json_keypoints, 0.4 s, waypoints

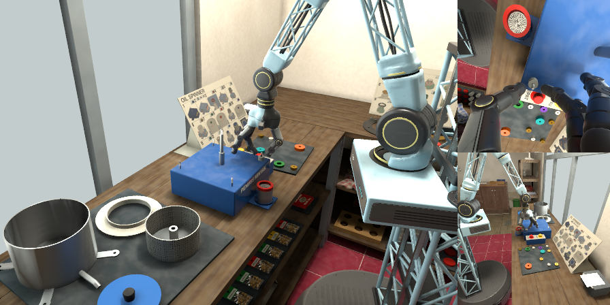R 482 -168 147, 3 -1 -100, 100 -7 3, 28, tips 0 -28 175, 30 97 175, 0 24 178, -30 96 175. Base. Camera 375 1023 755, 17 -87 -46, -98 -20 1
{"arm": {"points": [479.1, -166.5, 267.3, 458.1, -166.1, 146.7, 506.4, -169.6, 148.0], "thumb": [0.0, -27.9, 175.4], "index": [30.3, 96.7, 174.7], "middle": [0.0, 23.9, 177.8], "ring": [-30.3, 95.7, 175.2]}, "base": [0.0, 0.0, 0.000]}

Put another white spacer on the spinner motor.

{"arm": {"points": [477.4, -188.5, 288.8, 455.2, -187.9, 168.1, 505.9, -191.6, 169.5], "thumb": [0.0, -29.0, 175.5], "index": [30.3, 122.3, 158.9], "middle": [0.0, 25.8, 177.9], "ring": [-30.3, 119.9, 160.3]}}
